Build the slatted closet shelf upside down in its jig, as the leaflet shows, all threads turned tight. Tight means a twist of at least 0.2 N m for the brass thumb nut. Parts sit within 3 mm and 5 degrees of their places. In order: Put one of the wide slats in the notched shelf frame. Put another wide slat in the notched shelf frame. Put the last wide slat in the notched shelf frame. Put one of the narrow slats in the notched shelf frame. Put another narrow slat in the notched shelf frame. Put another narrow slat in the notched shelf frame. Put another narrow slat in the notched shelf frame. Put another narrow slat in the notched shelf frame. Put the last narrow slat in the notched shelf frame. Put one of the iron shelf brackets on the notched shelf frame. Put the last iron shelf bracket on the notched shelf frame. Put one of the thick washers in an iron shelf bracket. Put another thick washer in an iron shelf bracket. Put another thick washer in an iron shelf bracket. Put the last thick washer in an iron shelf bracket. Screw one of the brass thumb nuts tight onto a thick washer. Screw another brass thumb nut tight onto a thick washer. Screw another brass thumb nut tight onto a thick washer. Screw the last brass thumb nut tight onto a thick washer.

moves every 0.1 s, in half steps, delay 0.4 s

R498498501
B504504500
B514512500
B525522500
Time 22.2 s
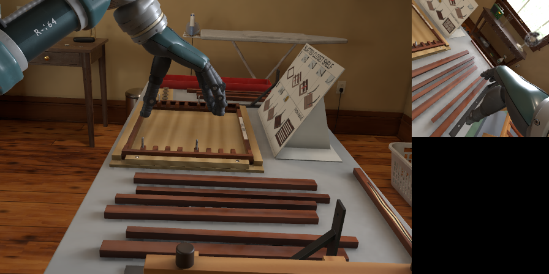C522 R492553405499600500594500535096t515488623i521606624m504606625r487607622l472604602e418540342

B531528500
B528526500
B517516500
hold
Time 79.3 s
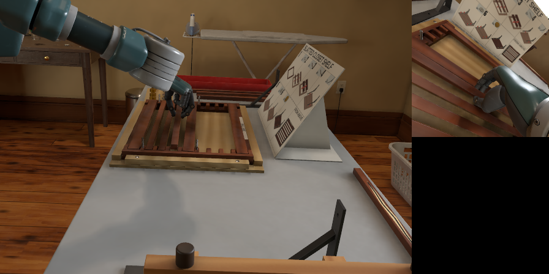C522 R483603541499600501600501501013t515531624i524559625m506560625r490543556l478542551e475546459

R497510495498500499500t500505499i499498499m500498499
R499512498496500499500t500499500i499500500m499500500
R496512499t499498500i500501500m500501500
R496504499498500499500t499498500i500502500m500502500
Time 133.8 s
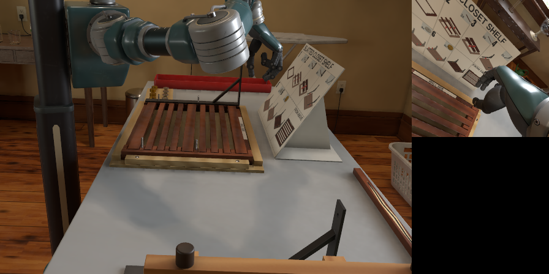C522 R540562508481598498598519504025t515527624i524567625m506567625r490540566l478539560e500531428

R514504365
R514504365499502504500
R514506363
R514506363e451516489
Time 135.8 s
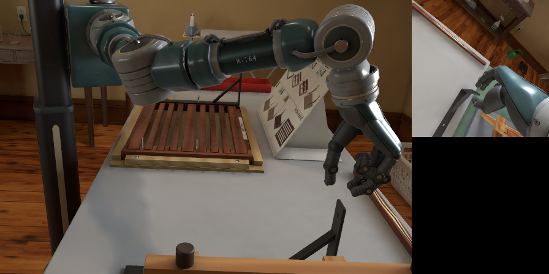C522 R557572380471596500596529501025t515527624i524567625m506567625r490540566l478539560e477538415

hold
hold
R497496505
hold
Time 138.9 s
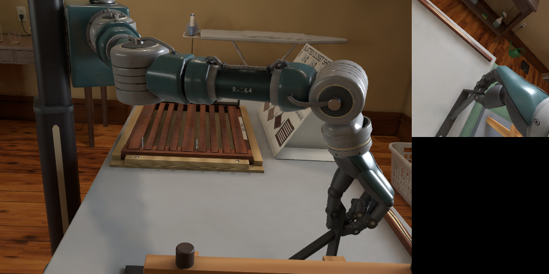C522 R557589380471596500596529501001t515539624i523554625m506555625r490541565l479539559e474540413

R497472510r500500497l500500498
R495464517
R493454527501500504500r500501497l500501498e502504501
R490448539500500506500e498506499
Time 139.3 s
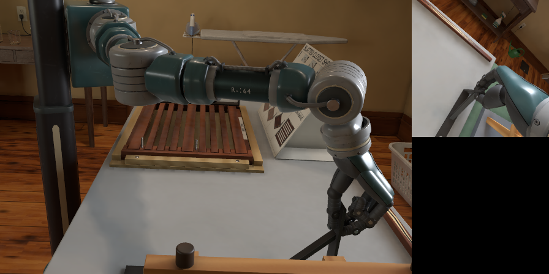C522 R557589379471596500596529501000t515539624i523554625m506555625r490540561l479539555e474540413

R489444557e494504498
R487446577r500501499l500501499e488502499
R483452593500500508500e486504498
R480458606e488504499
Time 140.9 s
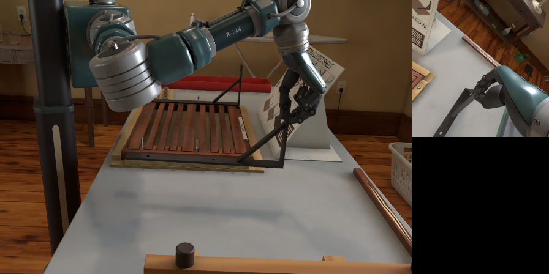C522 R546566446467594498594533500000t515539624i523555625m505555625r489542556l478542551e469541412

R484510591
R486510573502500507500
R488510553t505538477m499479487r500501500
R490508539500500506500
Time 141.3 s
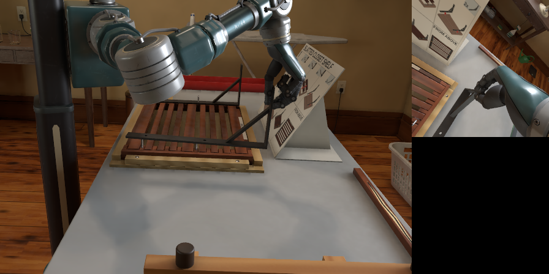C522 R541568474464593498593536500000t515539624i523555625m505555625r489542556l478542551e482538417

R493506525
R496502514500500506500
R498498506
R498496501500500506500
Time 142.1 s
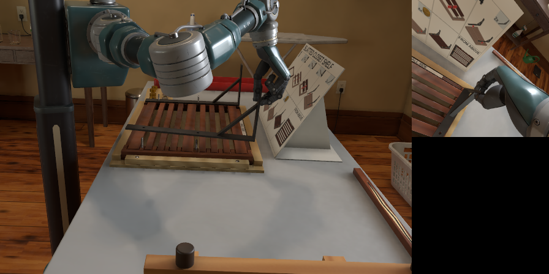C522 R538572490463593499593537500001t516539624i523555625m506555625r490543556l478542551e490537421

hold
hold
hold
Rt504538478
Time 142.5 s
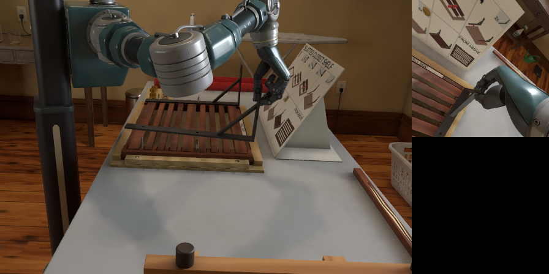C522 R538572490462592499592538500000t516539624i523555625m506555625r490543556l478542551e490537421

hold
hold
R498496499
R498498499500498506500
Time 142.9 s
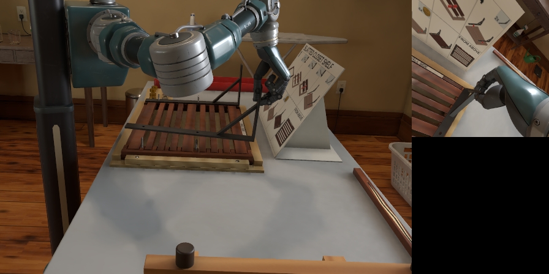C522 R538572490462592499592538500000t516539624i523555625m506555625r490543556l478542551e490537421

R498502499
R496504499500496506500
R496506499500496506500
R498508499
R498510499500498506500
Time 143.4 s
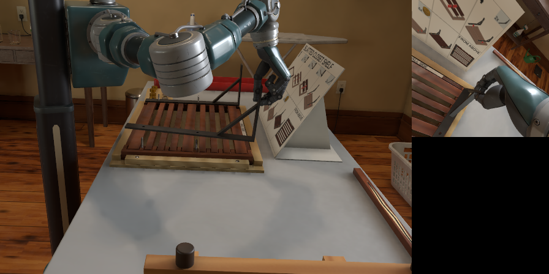C522 R538572489461592499592539501001t515539624i523555625m506555625r490543556l478542551e490537421

R500510500
R498508501
R498504501
R498502501
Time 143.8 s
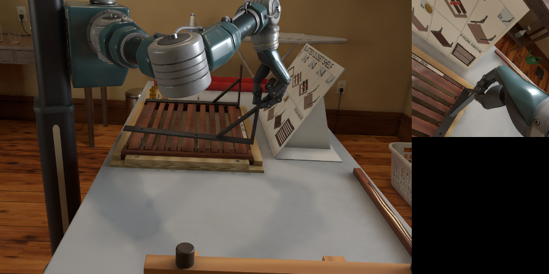C522 R538575489460592498592540503000t515539624i523554625m506555625r490543556l478542551e490538420

R498500501
R498498501500500506500
hold
hold
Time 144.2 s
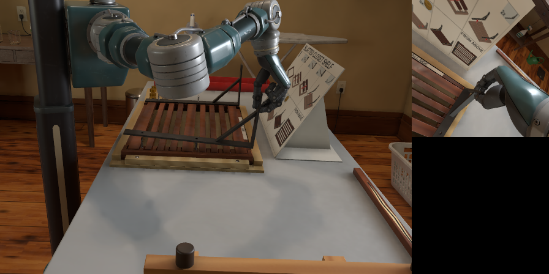C522 R538577489460592498592540504001t515539624i523555625m506555625r490543556l478542551e489538420

R497494503499500502500
R495492503500500500500
R491492504500500500500
R491494502500500500500
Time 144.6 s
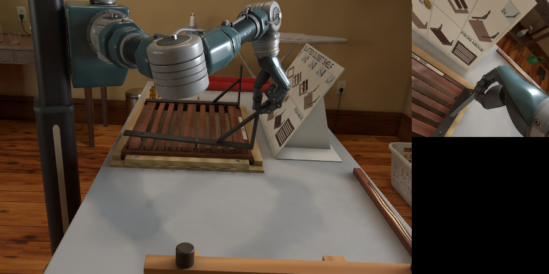C522 R538577489459591499591541504000t515539624i523555625m506555625r490543556l478542551e489538420

R491500502499500498500
R491508502499500498500
R489514503501500498500
R491514502500500500500
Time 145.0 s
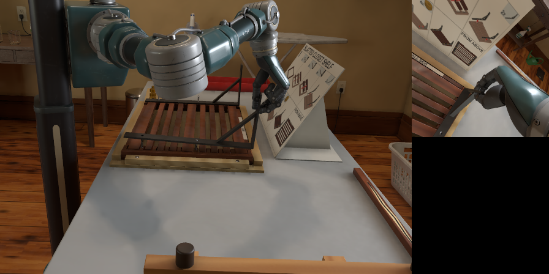C522 R537577489462592499592538504000t515539624i523555625m506555625r490543556l478542551e488538420

R494508500t503538478i496480490m498478486
hold
hold
R493504502499500502500i495481491
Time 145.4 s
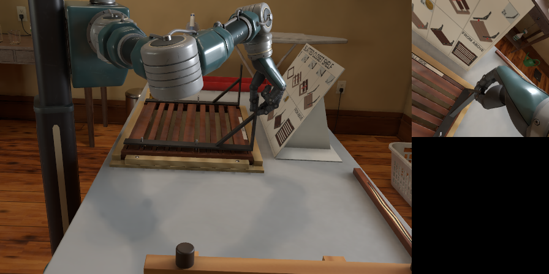C522 R536580489466594499594534504000t515539624i523555625m506555625r490543556l478542551e486538418

R491508502500500500500
R489508501
hold
hold
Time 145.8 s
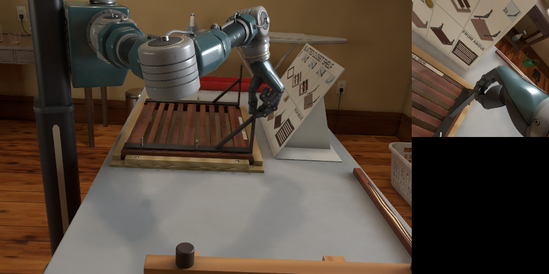C522 R536580489467594498594533504000t515539624i524554625m507555625r490543556l478542551e485539418

R491512502500498500500t501521491i498490496m499489494
Rt500501500i500500501m500499500
Rt500499500i500501500m500501500
R492510500t500499500i500501500m500502501
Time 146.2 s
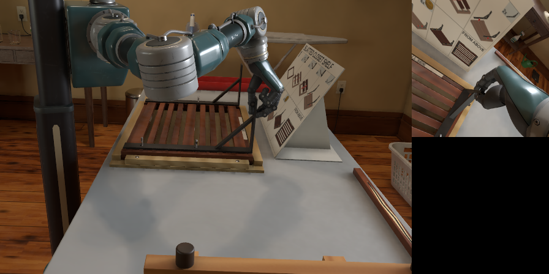C522 R536581490469595499595531504000t515539624i524554625m506555624r490543556l478542551e485539418

Rt500498500i500501499m500502500
Rt500497500i500502499m500503500
Rt500492500i500508499m500509500r500498503l501498503
Rt500491500i500510499m500511500r500497504l500499503
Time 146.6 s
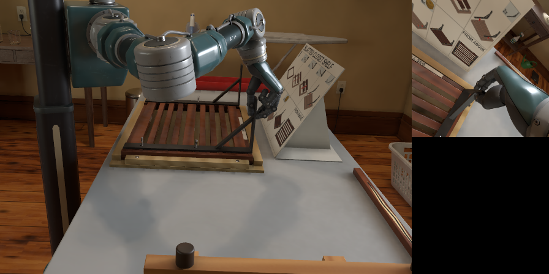C522 R535582489470595499595530504004t515537624i524557626m507556625r490543556l478542551e484539417

Ri499509500m500508500r500498506l500499503
Ri499503500m500502500r500500504l501497503
R499488502i500499501r500500503l501498504
R499468502r500500502
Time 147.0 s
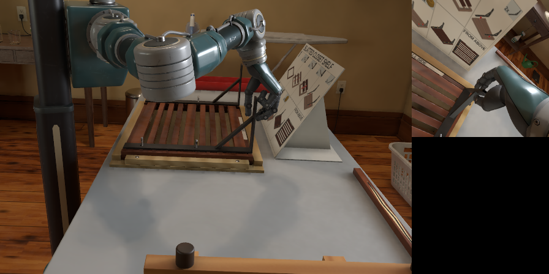C522 R535582489469595499595531504016t515532624i524562625m507563625r490542558l478541552e484539417

R499450504r500500502
R497442503r500500502l500500502
R498440501r500500502
R498436499
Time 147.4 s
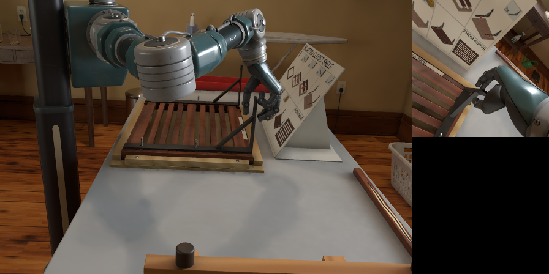C522 R535580489469595499595531504025t515527624i524567625m507567625r490540563l479539557e484539418

R498442501
R499458502
R498476501e501490502
hold
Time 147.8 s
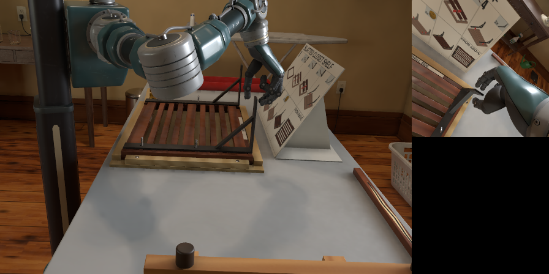C522 R535570489469595499595531504025t515527624i524567625m507567625r490540566l478539559e486538419

hold
hold
hold
B500501499
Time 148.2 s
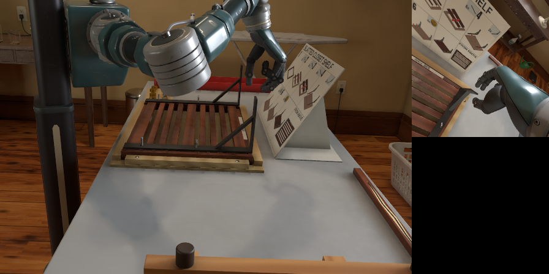C522 R535562490469595499595531504025t515527624i524567625m507567625r490540566l478539559e489535420

B497505497
B492513491
B485522485
B478532478
B472540472
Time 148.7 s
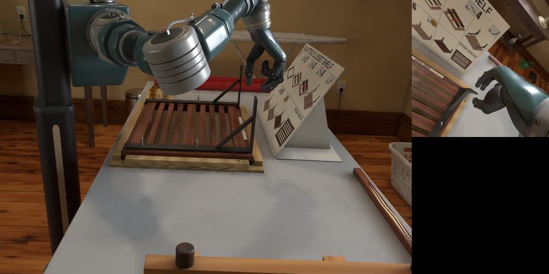C522 R535562489469595499595531504025t515527624i524567625m507567625r490540566l478539559e488535420

B468548467
B465553463
B463558461
B461560459
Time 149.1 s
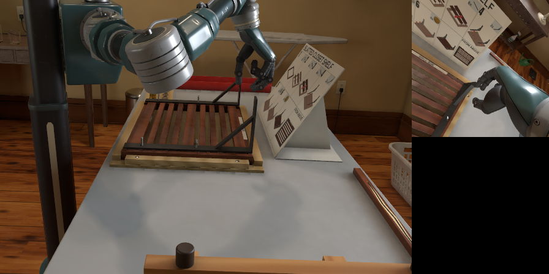C522 R524562491469595500595531500025t515527624i524567625m507567625r490540566l478539559e471535425

B461561458
B461560458
B463558459
B465555462
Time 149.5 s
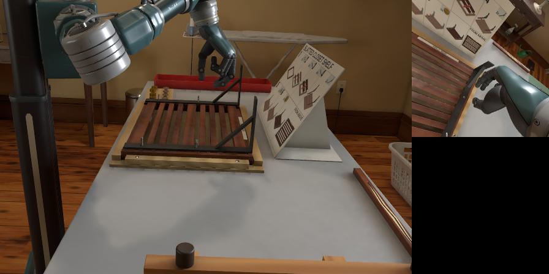C522 R502562495469595503595531491025t515527624i524567625m507567625r490540566l478539559e447535432

B468549466
B472542471
B477534476
B483526482
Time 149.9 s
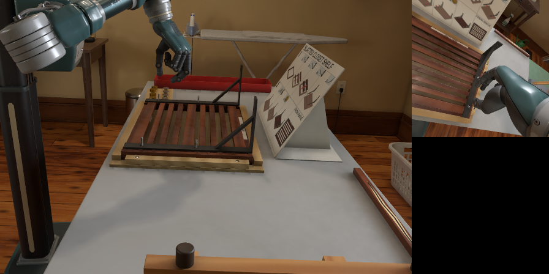C522 R472562504470595507593531479025t515527624i524567625m507567625r490540566l478539559e405535451

R502500502 B489516489
hold
hold
hold
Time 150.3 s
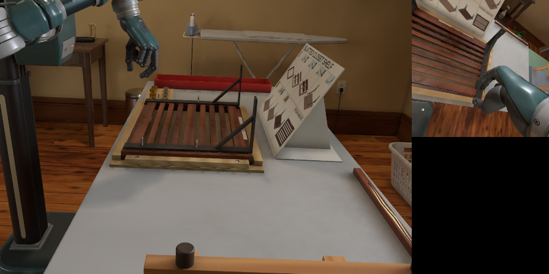C522 R454562512471595509591531472025t515527624i524567625m507567625r490540566l478539559e385535463

R506502524500500498500t500498501i500502500m500501501 B499501499
R511504551497498494500
R518512587497498490500t500499500m500501500
R523522608497498488500
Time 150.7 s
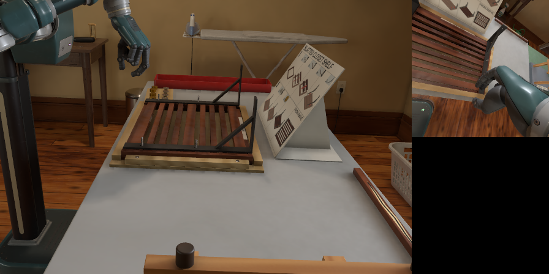C522 R452562513471595510591531471025t515527624i524567625m507567625r490540566l478539559e383535464

R526528624497498488500
R523530630497498488500e613490545
R519530635497498490500e618486557
R515530635497498490500
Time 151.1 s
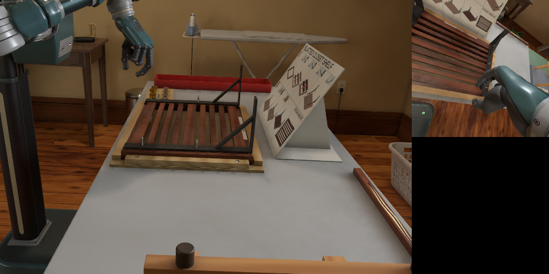C522 R454564524475596508592526471028t515525625i524568626m507568625r490540566l478539559e394534467

R515532633499498490500
R513534633499498488500
R513536631499498488500e603506611
R509538634497498490500e592484620
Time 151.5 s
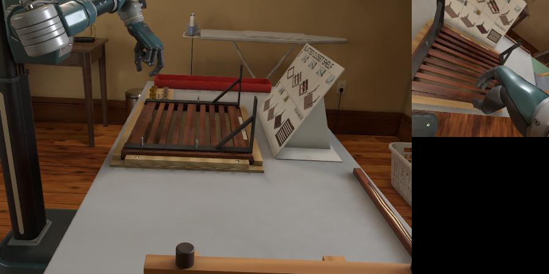C522 R459570550482598505594519472028t515526624i524568626m507569625r490540566l478539559e419532480

R509542632497498490500e579480627
R507544630497498490500e567484628
R504550626499498490500e553490633
R504558622499500490500e543506630
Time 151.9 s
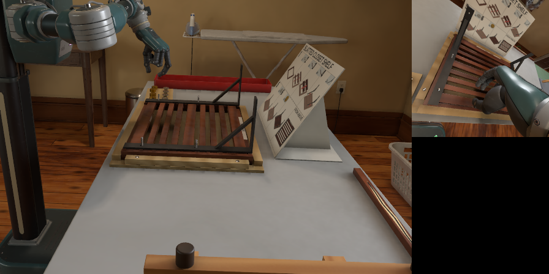C522 R462577573488599504595512473028t515526624i524568626m507569625r490540566l478539559e436533495

R503570610497500492500e532530621
R499578595497498494500e520544607
R498572562500498496500
R497556532
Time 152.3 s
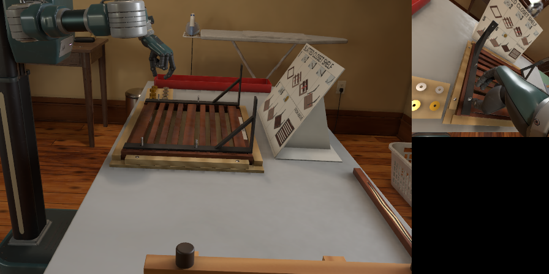C522 R464586599494600502596506474028t515526624i524568626m507569625r490540566l478539559e450529522

R499532510
hold
hold
hold
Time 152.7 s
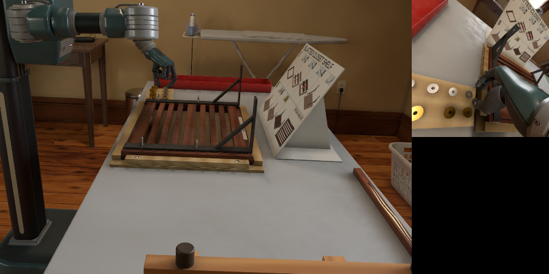C522 R464602618499600500597501474028t515526624i524568626m507569625r490540566l478539559e455537545

hold
hold
hold
R500498500
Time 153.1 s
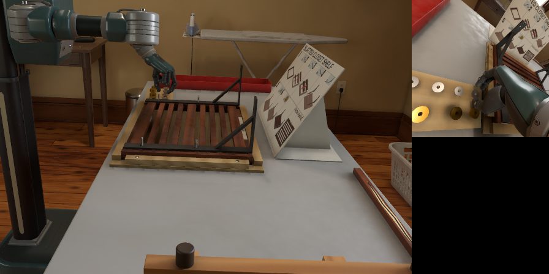C522 R464605619499600501597501474028t515526624i524568626m507569625r490540566l478539559e455539545

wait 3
R500516496500500498500
R501532492498500498500t500503500i500497500m500497500
R499538492498500498500t500505500i500494500m500495500
R500530496m500495500
R498518500t500504500i499494500m500495500
